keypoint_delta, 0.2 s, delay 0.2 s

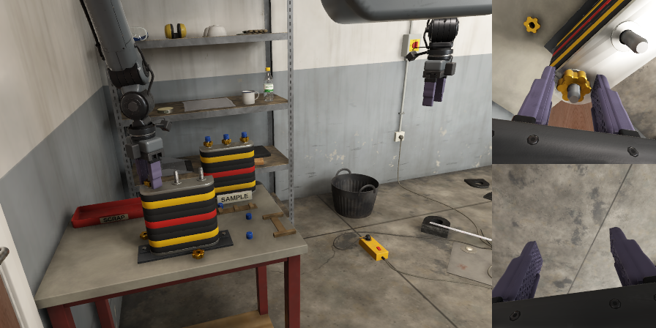R 580 225 1074, 0 100 0, 71 0 71, 76. L -275 353 831, 0 100 0, 77 0 -64, 42. Base. Camera 573, -2 36 93, 100 5 0

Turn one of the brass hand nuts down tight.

R500500500 L500500501513500550487500446
